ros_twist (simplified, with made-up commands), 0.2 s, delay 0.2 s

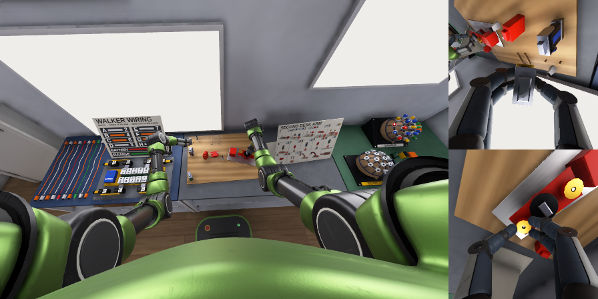R 551 -245 814, 0 1 -100, 80 60 1, 18, tips 0 -19 146, 12 16 147, -12 16 147. L 634 192 878, 25 -73 -64, 51 66 -56, 13, tips 0 15 145, 12 -15 146, -12 -15 146. Base. Camera 100 -5 1703, 49 -4 -87, -8 -100 0

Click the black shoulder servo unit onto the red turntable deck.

right_twist: {linear: {x: 0.000, y: 0.000, z: 0.000}, angular: {x: 0.01, y: -0.04, z: 1.90}}
right_gripper: {position: 0.030}
right_thumb: {thumb_x: 0.000, thumb_y: -0.012, thumb_z: 0.005}
right_index: {index_x: 0.000, index_y: 0.013, index_z: 0.004}
right_middle: {middle_x: 0.000, middle_y: 0.019, middle_z: 0.005}
left_twist: {linear: {x: 0.000, y: 0.000, z: 0.000}, angular: {x: 0.00, y: 0.00, z: 0.00}}
left_gripper: {position: 0.000}
left_thumb: {thumb_x: 0.000, thumb_y: 0.000, thumb_z: 0.000}
left_index: {index_x: 0.000, index_y: 0.000, index_z: 0.000}
left_middle: {middle_x: 0.000, middle_y: 0.000, middle_z: 0.000}
cmd_vel: {linear: {x: 0.000, y: 0.000}, angular: {z: 0.00}}
